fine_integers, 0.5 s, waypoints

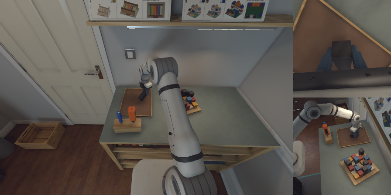R 703 165 96, 3 -3 -100, -78 -62 -1, 36. Base. Camera 5 151 755, 69 1 -72, 1 -100 0
70275,16477,9552,28174,-13598,646,3630,0,0,0

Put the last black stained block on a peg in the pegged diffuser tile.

69672,16749,10544,26401,-12800,5050,2821,14,0,0
